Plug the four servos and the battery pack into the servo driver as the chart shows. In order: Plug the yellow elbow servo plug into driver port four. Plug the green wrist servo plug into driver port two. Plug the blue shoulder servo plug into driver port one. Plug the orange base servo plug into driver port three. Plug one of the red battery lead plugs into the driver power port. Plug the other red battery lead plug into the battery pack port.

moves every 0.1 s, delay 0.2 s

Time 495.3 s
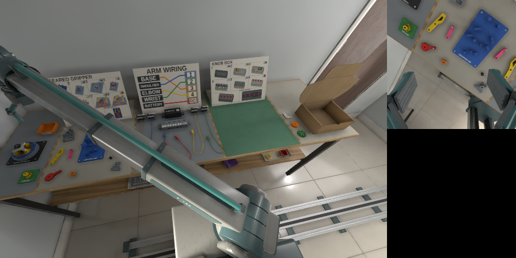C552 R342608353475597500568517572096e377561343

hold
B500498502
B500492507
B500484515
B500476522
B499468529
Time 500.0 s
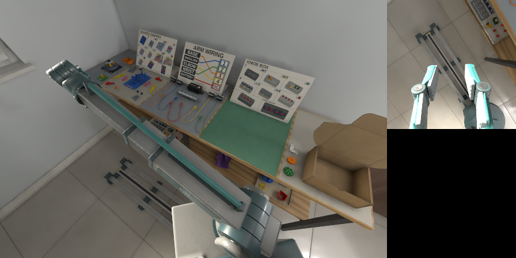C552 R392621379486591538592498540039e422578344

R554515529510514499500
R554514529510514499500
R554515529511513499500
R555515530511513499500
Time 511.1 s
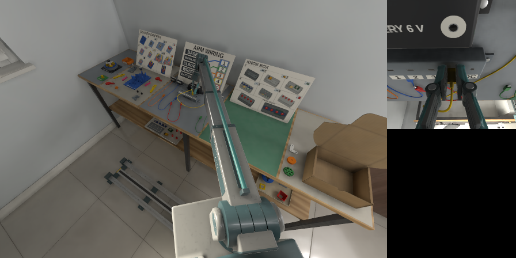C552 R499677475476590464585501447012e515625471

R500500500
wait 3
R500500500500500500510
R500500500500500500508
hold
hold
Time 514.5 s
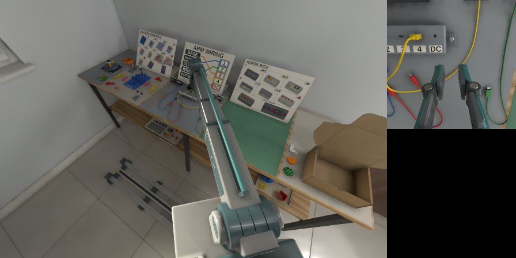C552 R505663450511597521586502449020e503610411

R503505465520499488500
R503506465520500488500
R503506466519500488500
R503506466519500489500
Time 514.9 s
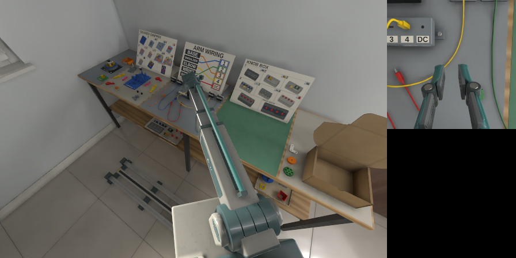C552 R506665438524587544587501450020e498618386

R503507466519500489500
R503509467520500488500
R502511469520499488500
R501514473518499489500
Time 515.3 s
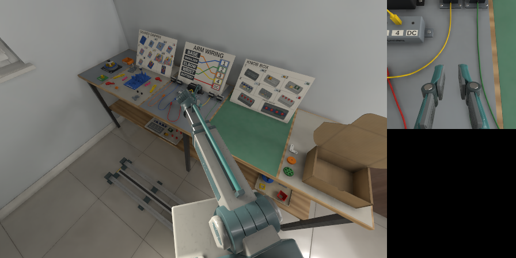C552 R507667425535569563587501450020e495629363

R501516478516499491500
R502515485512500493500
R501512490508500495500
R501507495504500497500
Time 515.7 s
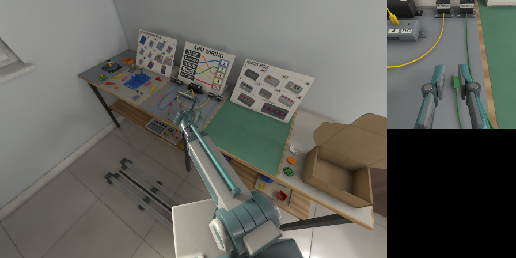C552 R507672416543548577587500451020e494642349

R500503498
hold
hold
R501503502
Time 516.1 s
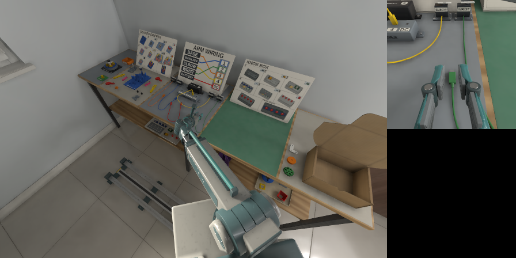C552 R508675414544542579587500451020e493645347

R502508504
R504514507
R505519509
R505520508500501501500
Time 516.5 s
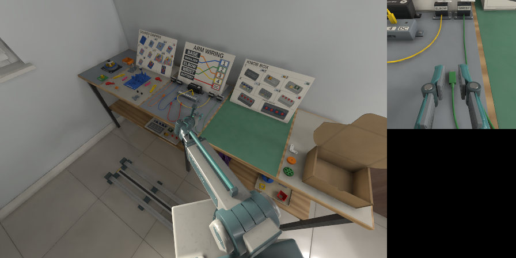C552 R508677415544542579587500451020e494647348

R504519506
R502513504
R501509502
hold
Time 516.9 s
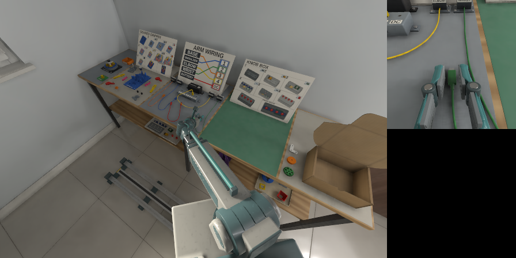C552 R510684418545542579587500450020e495652351

hold
hold
R500500500500500500480
hold
hold
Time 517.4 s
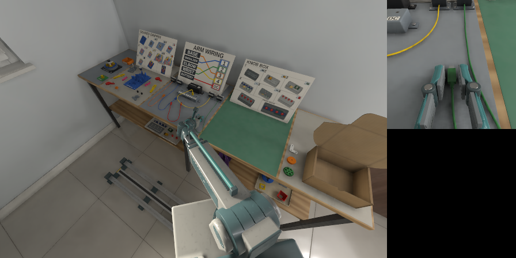C552 R510685418545543579587500451020e495653351

hold
hold
hold
hold
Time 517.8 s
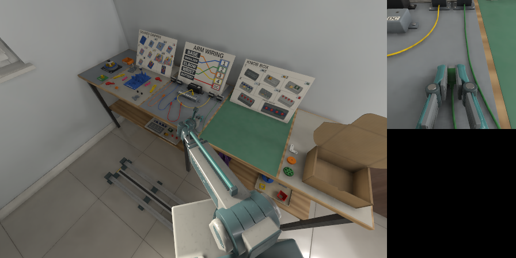C552 R510685418545543579587500451012e495653351

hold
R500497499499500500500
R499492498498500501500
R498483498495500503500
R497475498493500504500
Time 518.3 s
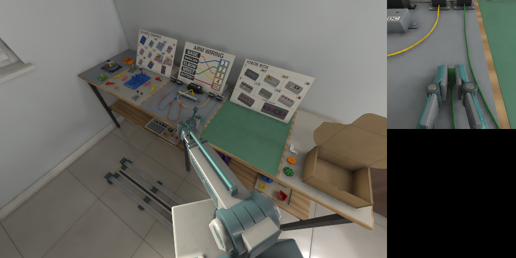C552 R510684418544543578587500451012e495652351

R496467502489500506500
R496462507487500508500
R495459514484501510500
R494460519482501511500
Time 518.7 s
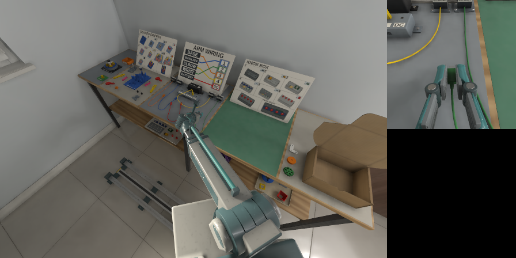C552 R509673418541556572587500450013e495637354

R491465525481500511500
R489472531480500512500
R486480538480500512500
R485486542480500512500
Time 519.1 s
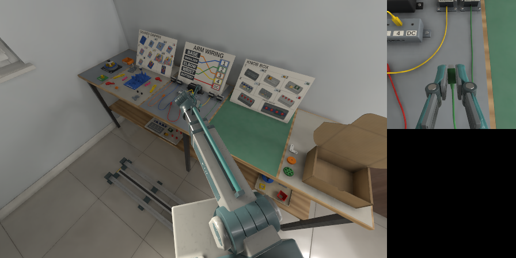C552 R506660426532576556586501450011e496617371

R483491545481500511500
R484493545481501511500
R483494546481501512500
R484495546480501512500
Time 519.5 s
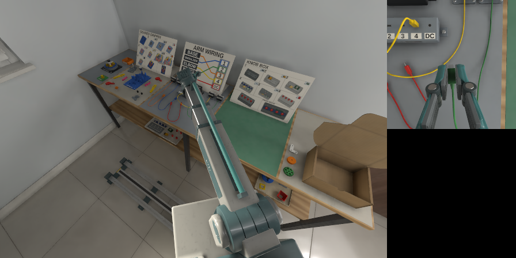C552 R500656442520592535586501449011e496606399

R484497546480500512500
R484498546480500512500
R484499546481501512500
R484501545481501511500
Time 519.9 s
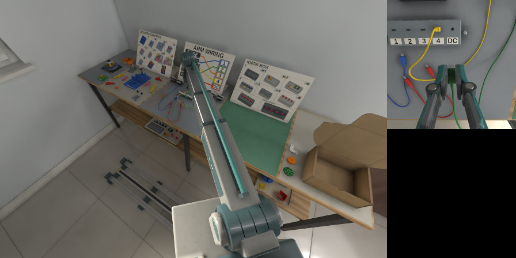C552 R494654459505599511585501448011e497601429

R485504543481501511500
R485508540481500511500
R488515534483500511500
R492523527484500510500
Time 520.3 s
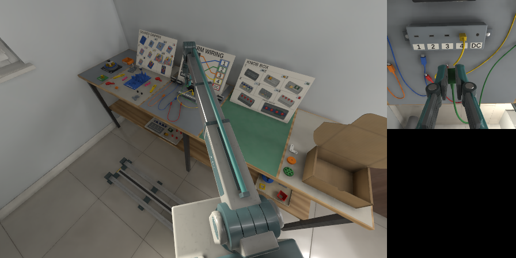C552 R488655475491599486585500447011e498602458

R495530519486501509500
R496533514488501507500
R498531508491501505500
R499525505495500503500
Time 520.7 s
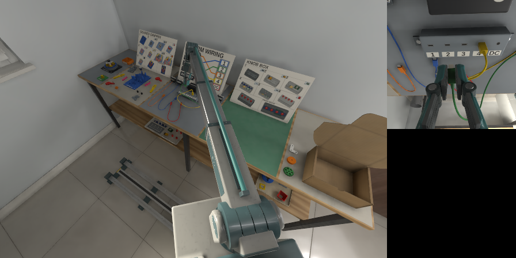C552 R486665483480593469585500447011e501613476

R500517502497500502500
R500510501
hold
R499502500
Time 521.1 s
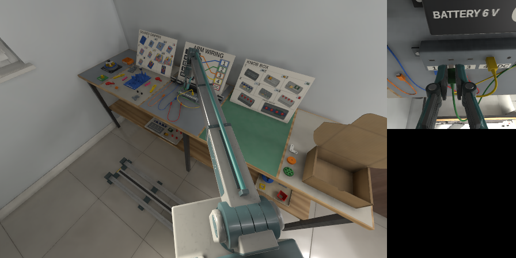C552 R486672484477590464584500446011e502621480

hold
hold
hold
R500497500
R501493500501500500500
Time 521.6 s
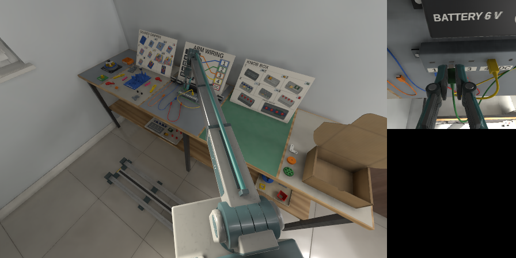C552 R485673484477590464584500446011e502622480

R502486497502500499500
R503481492504500498500
R506477484507500496500
R509477475511499493500
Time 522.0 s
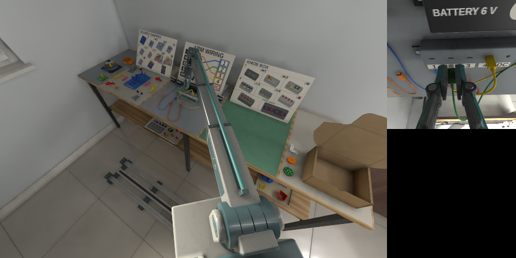C552 R486669483478591466584500446011e502617478

R514482466515499491500
R516488459517499490500
R519495454518499489500
R519499453519499489500
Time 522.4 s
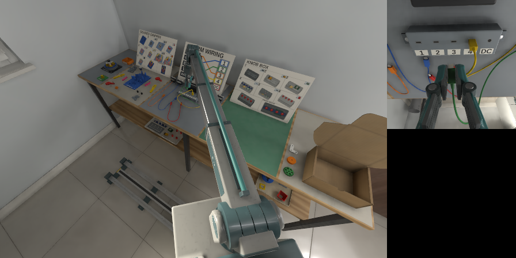C552 R490662472488597482585501447011e502608458

R519500452519499488500
R519501452519499488500
R519502452519499488500
R516503462515499491500
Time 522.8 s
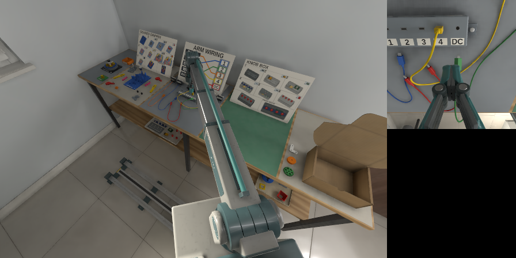C552 R497662455502600505586501448000e501607428

R509502478509499495500
hold
hold
hold
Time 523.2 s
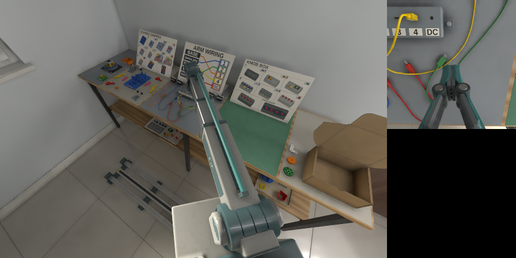C552 R501662445510598519586501450000e501609410

R499500499501501499520
R498501499503503497500
R495502499505505494500
R492504499507508492500
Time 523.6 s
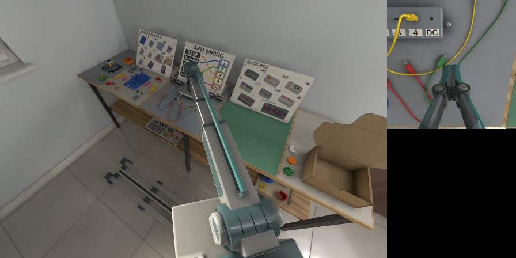C552 R501663445512597520586501448000e500609409

R490505499509510489500
R490505499510511488500
R489505500511512487500
R489506500511512487500
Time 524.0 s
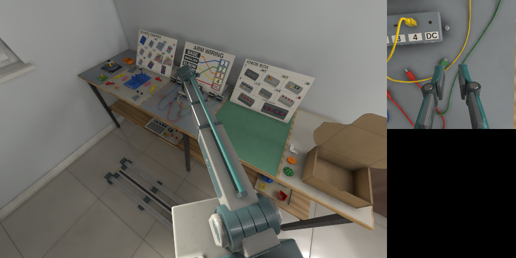C552 R498664445526592528579496439020e491613405

R489506499512512486500
R488506499512512486500
R489507499512512486500
R489507500511512487500
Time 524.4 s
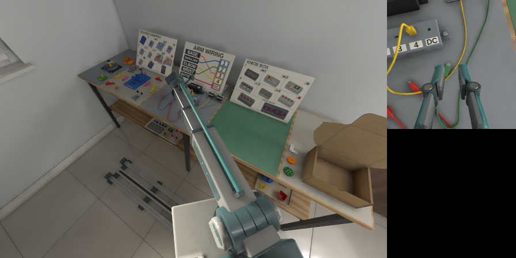C552 R494666444546582535568493427020e477620401

R491509500511512487500
R492510500511513487500
R494512500512513486500
R494512500511512487500
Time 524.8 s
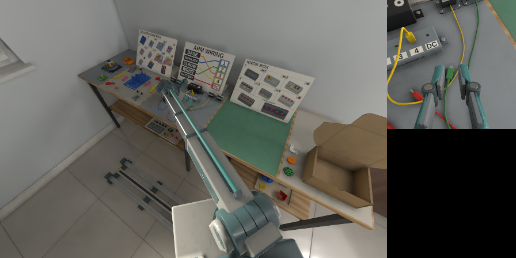C552 R490669444564567537554494416020e465630401

R495512500510511488500
R496510500509510489500
R497508500507508492500
R498505500504505494500
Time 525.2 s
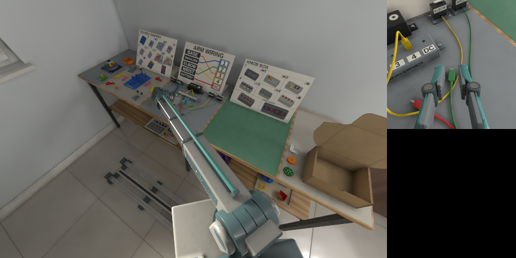C552 R489674444579551535541499409020e456642403

R499502500502502497500
R500501500
hold
hold
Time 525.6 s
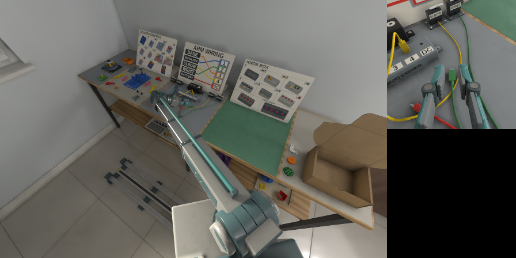C552 R488675444583545533537500407020e453646404

R502503501
R505507502
R509513504
R511517505
R510519504
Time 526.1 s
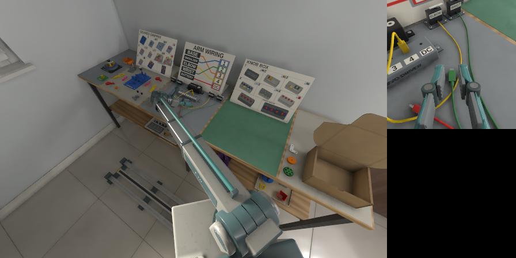C552 R489677445583545533537500407020e455648405

R508517503
R504513502
R502508501
hold
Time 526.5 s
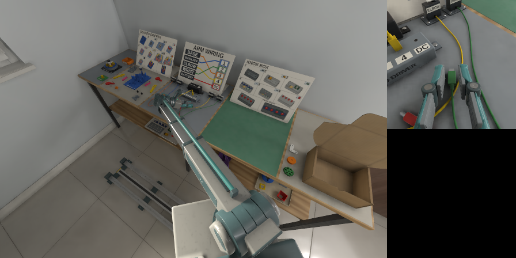C552 R493683446583545533537500407020e457653406

hold
R500501500500500500480
hold
hold
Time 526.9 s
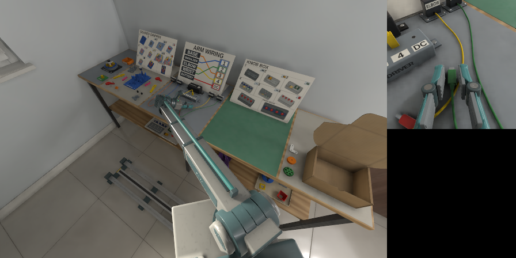C552 R493684446583545533537500407020e457654406

hold
hold
hold
hold
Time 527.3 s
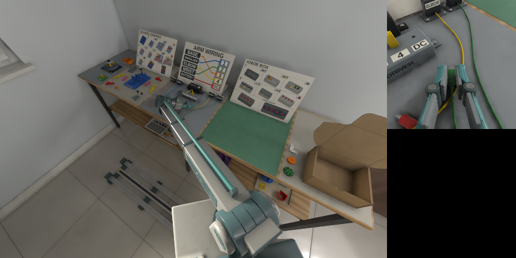C552 R493685446583545533537500407012e457654406

hold
R499496499499499501500
R498492499497499503500
R497484499495498505500
R497478499494497507500
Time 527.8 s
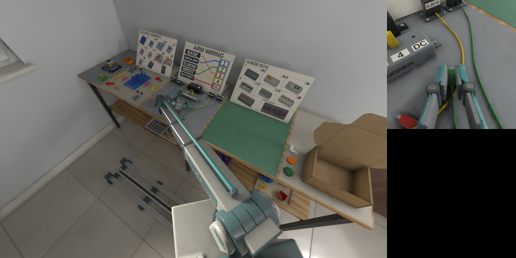C552 R493684446582546533538500407012e458652406

R497472501492496510500
R497469502490495513500
R499468505488494515500
R500468506487493515500
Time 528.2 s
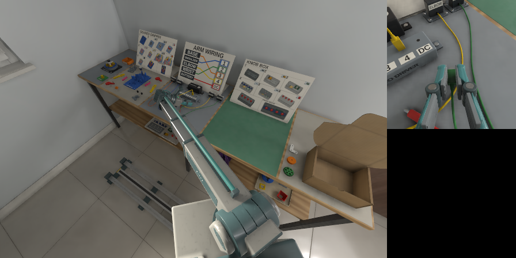C552 R492676446576557532541496409012e461638406

R501469508487493516500
R501470510487493516500
R500474514487494516500
R498479518486494516500
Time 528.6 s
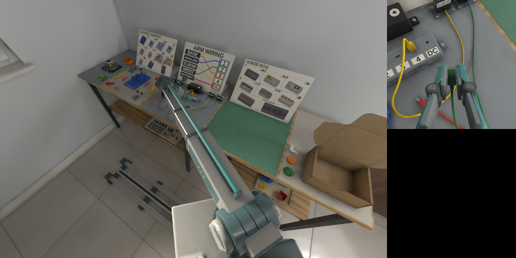C552 R491664449560575527550491414012e469619411

R497484523486493516500
R496488527487493516500
R495491530487493516500
R494493531487494516500
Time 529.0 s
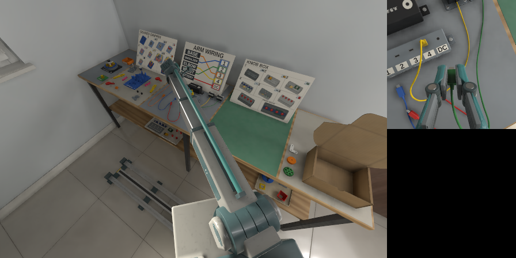C552 R491657455542589517559487421012e477607424

R493495531486493516500
R494496531486493517500
R494498531487493517500
R494501531487494516500
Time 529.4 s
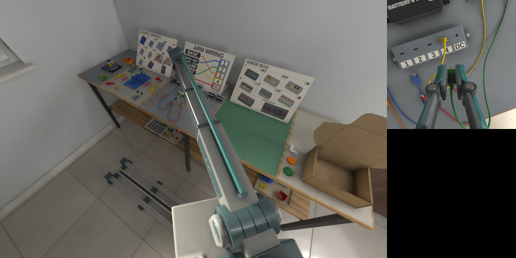C552 R488654467522598503569487428012e484601443

R494505529487494516500
R495510527486494516500
R497517522486493516500
R498525517487493516500
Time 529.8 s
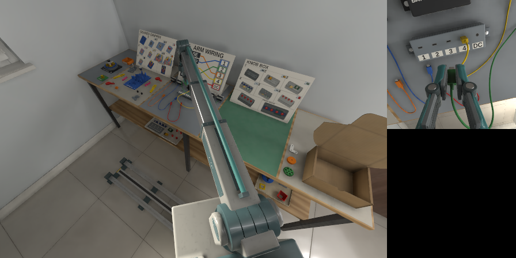C552 R486655478501599488576491436012e492602463

R499531512488494515500
R500532508489495513500
R500529505492496510500
R500524503495498507500
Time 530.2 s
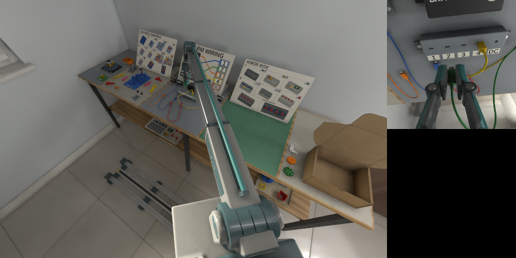C552 R486664484484594471582497444012e500613477

R501517502
R500510501
R500504500
hold
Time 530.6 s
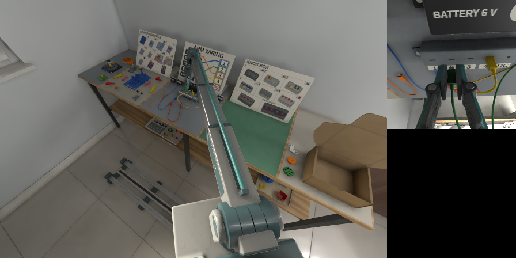C552 R486672485477591465584500446012e502621480

hold
hold
R500501500499500500500
R500503501498500500500
R500505501
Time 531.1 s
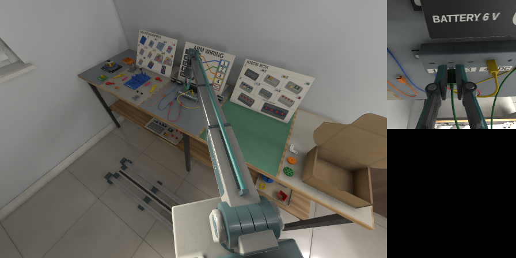C552 R486673485477591465584500446012e502621480

R500506500
R500505500
R500505500
R500505500
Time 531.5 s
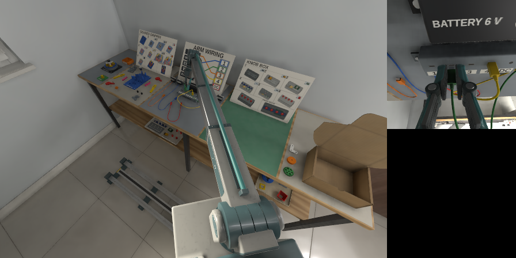C552 R486675485477590463584499446012e502623481

R500506500
R500507500
R500508500
R500509500
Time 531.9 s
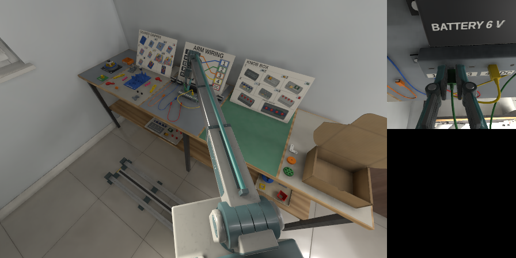C552 R486676485477590463584499446012e502624481

R500510500
R500511500
hold
R500506500
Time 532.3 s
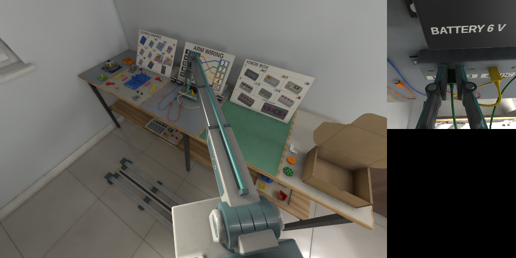C552 R486677485477590463584499446012e503626482

R500504500
R500502500
R500500500
R500499500
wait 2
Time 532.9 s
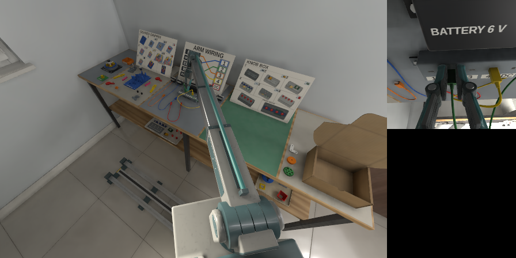C552 R486677485477590463584499446012e502625481

hold
hold
R500498501
hold
hold
R500500500
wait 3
R500500500500500500510
R500500500500500500508
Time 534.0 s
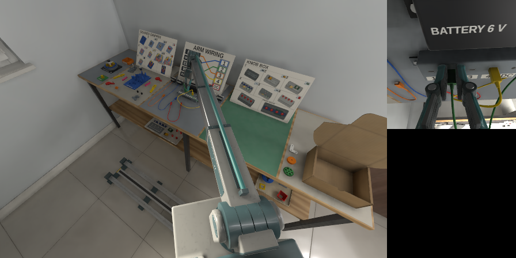C552 R486677485477590463584499446012e502625481

hold
hold
hold
hold
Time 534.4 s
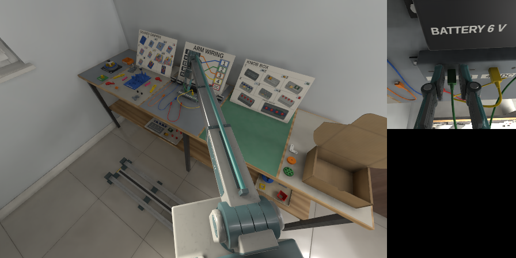C552 R486677485477590463584499446020e502625481

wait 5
R500501500
hold
hold
hold
R501494502
R502488504
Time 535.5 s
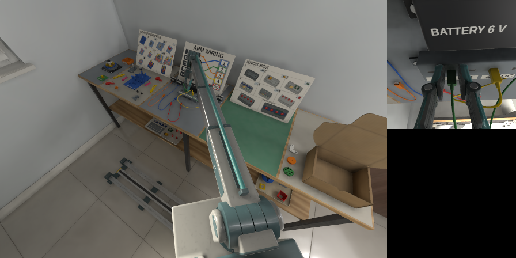C552 R486677485477590463584499446020e502625481

R504479507501500499500
R505473508502500498500
R504468507506500496500
R501465505510500494500
